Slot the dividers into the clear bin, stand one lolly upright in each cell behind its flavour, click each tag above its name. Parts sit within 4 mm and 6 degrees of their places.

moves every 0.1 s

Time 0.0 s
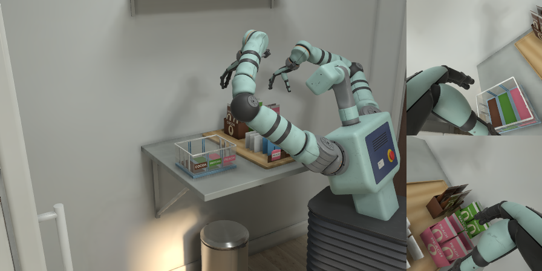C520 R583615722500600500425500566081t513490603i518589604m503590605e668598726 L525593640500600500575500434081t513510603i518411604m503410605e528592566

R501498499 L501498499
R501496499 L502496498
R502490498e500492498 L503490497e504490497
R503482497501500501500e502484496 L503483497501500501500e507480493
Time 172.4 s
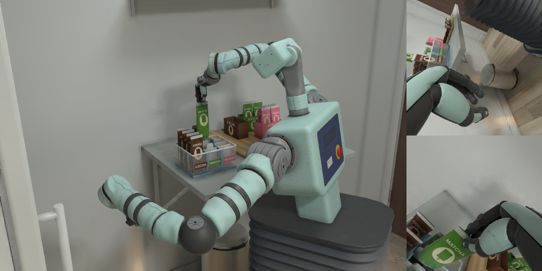C520 R494611654497600506451493587000t513533604i520545605m506545605e568567675 L443673537481593530429508430013t512473604i521447605m505448605e490640464

R502503500
R502510500500501500500
R501522500
R501533500500501500500
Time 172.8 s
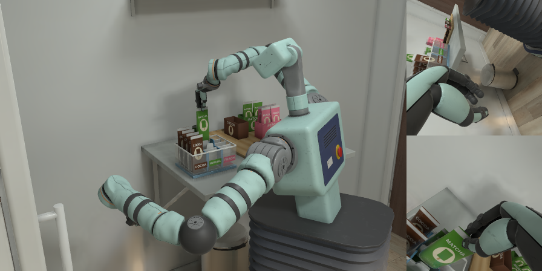C520 R493619654497600506453493588000t513533604i520545605m506545605e566568676 L444673537481593530429508430013t512473604i521447605m505448605e490640464

R501539501
R501539501500501501500
R502530500
R502518500500500500500
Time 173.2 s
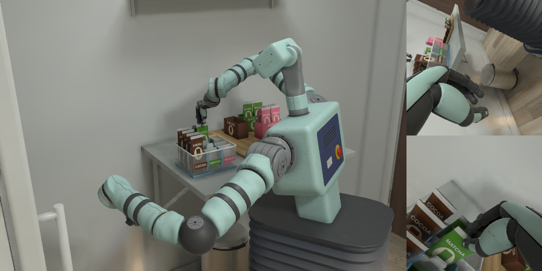C520 R493634655497600506453493588000t513533604i520545605m506545605e562575678 L443673537481593530429508430013t512473604i521447605m505448605e490640464

R502508500
hold
hold
hold
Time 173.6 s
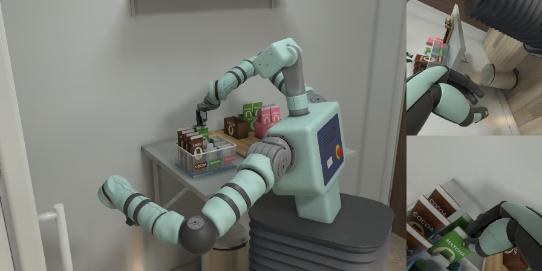C520 R493635654497600507453493588000t513533604i520545605m506545605e562576678 L443673537481593530429508430013t512473604i521447605m505448605e490640464

R501499501
R501501501
R502502501
R502501501500501501500
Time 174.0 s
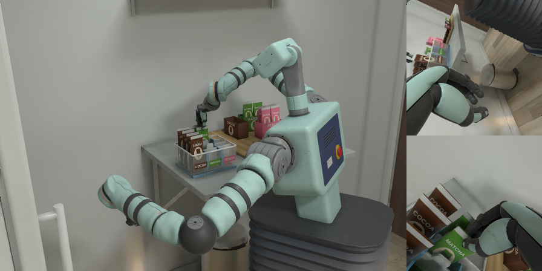C520 R493637655497600506454493588000t513533604i520545605m506545605e561576679 L443673537481593530429508430013t512473604i521447605m505448605e490640464

R502500500
R501500500
R501500500
Rt501509497i499495498m499495498
Rt500503499i500498499m500498499
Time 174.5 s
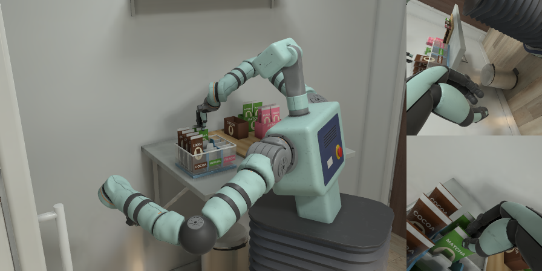C520 R493637655496600507454493589000t513532604i520545605m506545605e561576679 L444673537481593530429508430013t512473604i521447605m505448605e490640464

Rt500499500i500501500m500501500
Rt500499500i500502500
Rt500498500i500502500m500502500
Rt500498500i500503500m500503500
Rt500495500i500506500m500506500
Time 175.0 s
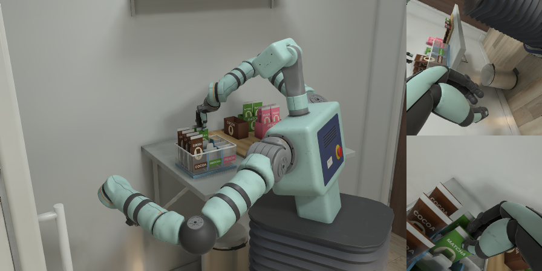C520 R493637655497600506454493589006t513530604i520548605m506548605e561577679 L443673537481593530429508430013t512473604i521447605m505448605e490640464

Ri500505500
Rt500497500
Rm499501500
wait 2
R502494501
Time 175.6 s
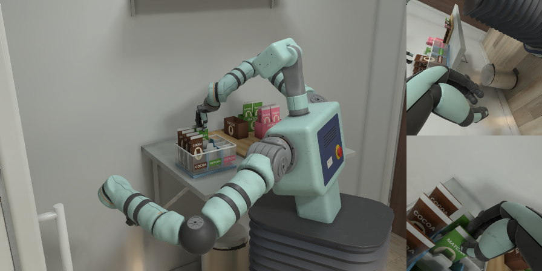C520 R493637655497600506454493589013t513527604i520552605m505552605e561577679 L443673537481593530429508430013t512473604i521447605m505448605e490640464

R502489501
R505485504
R509484509
R513486516
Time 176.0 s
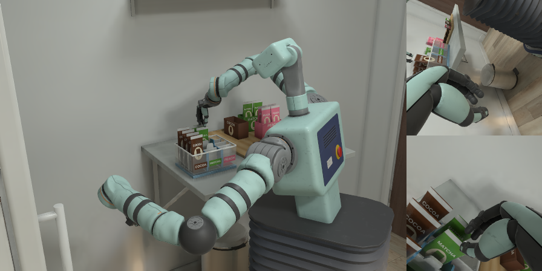C520 R495632657497600506454493589013t513527604i520552605m505552605e565574680 L443673537481593530429508430013t512473604i521447605m505448605e490640464

R516490522500501500500
R521494529
R525497534
R528499538500501500500
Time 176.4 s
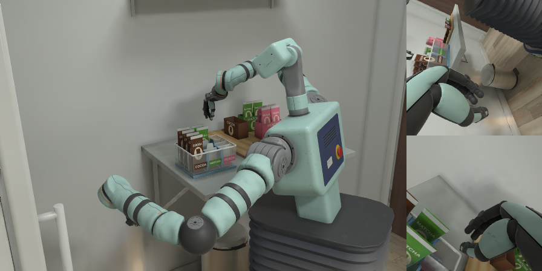C520 R503629669496600506455493589013t513527604i520552605m505552605e578577686 L443673537481593530429508430013t512473604i521447605m505448605e490640464

R530499540
R531499541
R531499541501501500500
R530499541501502500500
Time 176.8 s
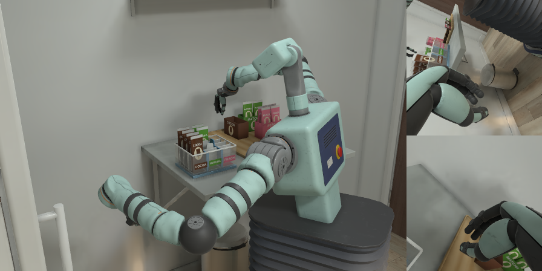C520 R515629688496600506456493589013t513527604i520552605m505552605e598583691 L444673537481593530429508430013t512473604i521447605m505448605e490640464

R530499540
R530499540500501499500
R530498541
R529498540500501500500
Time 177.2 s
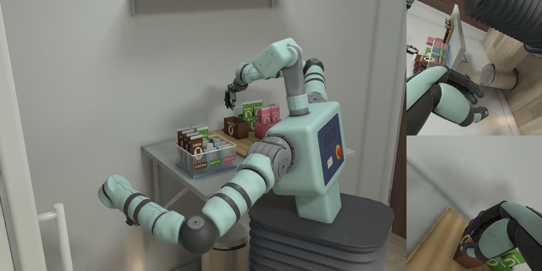C520 R527629707497600506457493590013t513527604i520552605m505552605e614588691 L444673537481593530429508430013t512473604i521447605m505448605e490640464

R529499540
R530499540501501500500
R530498540501502500500
R530498540
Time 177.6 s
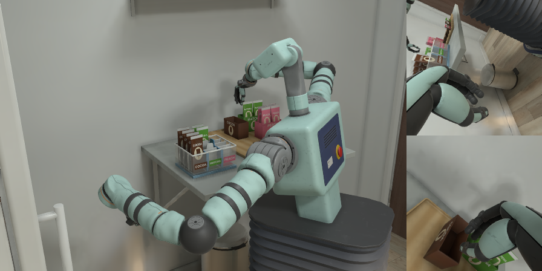C520 R540629726497600506459493591013t513527604i520552605m505552605e625590688 L444673537481593530429508430013t512473604i521447605m505448605e490640464

R530499540500501500500
R529499540
R529498540501501500500
R529498538
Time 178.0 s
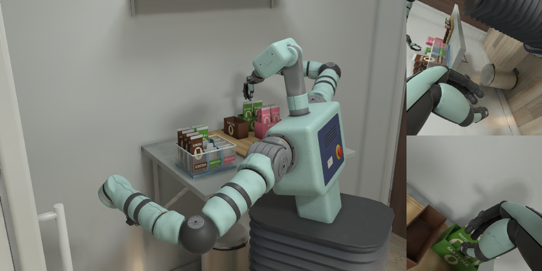C520 R552630744497600506460493591013t513527604i520552605m505552605e629591686 L444673537481593530429508430013t512473604i521447605m505448605e490640464

R527499536501501500500
R523502531
R519504525500501500500
R515507519
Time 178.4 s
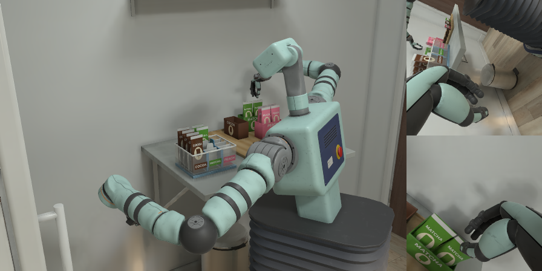C520 R562631759497600506461494592013t513527604i520552605m505552605e629592686 L444673537481593530429508430013t512473604i521447605m505448605e490640464

R510507513
R505504506
R502500501
hold
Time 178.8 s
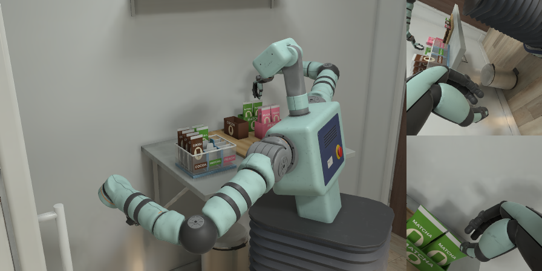C520 R564633763497600506461493592013t513527604i520552605m505552605e628592687 L444673537481593530429508430013t512473604i521447605m505448605e490640464

hold
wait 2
R500498498
hold
hold
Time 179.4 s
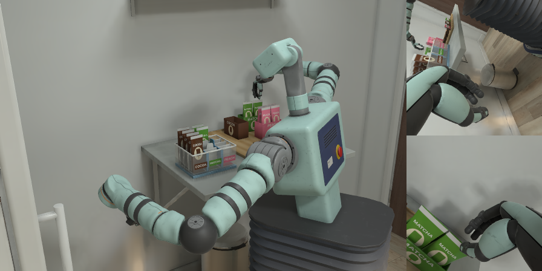C520 R564633763497600506461493592013t513527604i520552605m505552605e628592687 L444673537481593530429508430013t512473604i521447605m505448605e490640464

hold
R500505499
R500511499t500502500i500497500m500498500
R501512499500499500500t500504500i500495500m500496500
